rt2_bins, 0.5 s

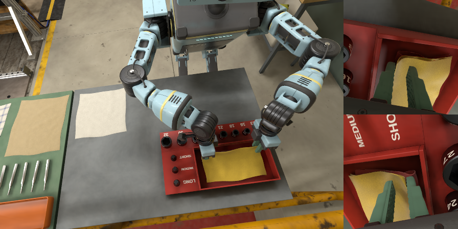R 673 -117 44, 28 7 -96, -96 0 -28, 18. L 673 98 46, 29 -5 -96, 96 0 29, 18. Base. Camera 806 -236 775, -42 0 -91, 12 99 -6

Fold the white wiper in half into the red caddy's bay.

0 123 128 147 128 131 127 212 123 128 146 130 132 130 212 128 128 128
